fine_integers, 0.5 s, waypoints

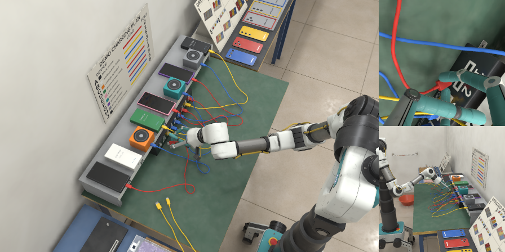R 651 -114 36, 67 0 -75, 75 1 67, 39, tips 0 53 154, 8 -3 198, -11 13 200. Base. Camera 223 572 1385, 25 -49 -83, -90 -44 -1
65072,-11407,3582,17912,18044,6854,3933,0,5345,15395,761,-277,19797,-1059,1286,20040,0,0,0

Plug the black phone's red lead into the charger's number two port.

64586,-10867,3192,19502,17035,6485,2389,0,5348,15397,281,-109,19634,-483,932,19856,4,-9,0
